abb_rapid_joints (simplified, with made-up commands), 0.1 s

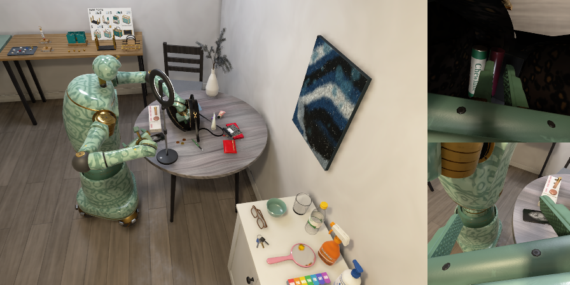R joints 87 113 -67 118 -58 127 -157, 252 -351 295, -30 88 -37, 86 42 30, 110. L joints 104 6 -104 72 -130 80 -46, 638 -5 35, 34 -2 -94, -93 11 -34, 15. Torso joints 191. Base. Camera 279 -1529 1306, 25 69 -68, 95 -29 5
T_ROB_R: MoveAbsJ [86.9,113.5,-67.2,118.5,-57.8,127.2,-157.4], v10, fine, tool0;
T_ROB_R: g_MoveTo 110.0;
T_ROB_L: MoveAbsJ [103.7,5.7,-104.1,72.4,-129.7,80.1,-46.3], v10, fine, tool0;
T_ROB_L: g_MoveTo 15.4;
Set_torso [190.9];
Set_base [0.0,0.0,0.0];

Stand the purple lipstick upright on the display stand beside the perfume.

T_ROB_R: MoveAbsJ [86.9,113.4,-67.2,118.4,-57.8,127.2,-157.4], v10, fine, tool0;
T_ROB_L: MoveAbsJ [103.7,5.2,-103.5,70.3,-124.7,83.0,-51.2], v100, fine, tool0;
T_ROB_L: g_MoveTo 15.0;
Set_base [0.1,-0.2,0.0];
